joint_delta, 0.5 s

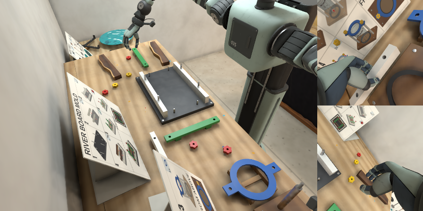R joints 152 71 32 108 52 -1 -63, 500 -380 173, 1 0 -100, 99 12 1, 25, tips 13 20 104, 18 58 105, 3 58 105, -11 58 102. L joints 125 64 14 52 39 -41 -93, 425 630 62, -33 2 -94, -94 9 33, 15, tips 14 -24 104, 19 -52 106, 3 -51 105, -10 -49 102. Torso joints 742. Base. Camera 712 605 681, -23 -69 -69, -92 38 -7

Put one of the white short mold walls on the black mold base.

R499499500499500499500501t500500500i500500500m500499500r500500500 L773575489778669632403485t501475490i497518492m500505498r500504498 B500500500
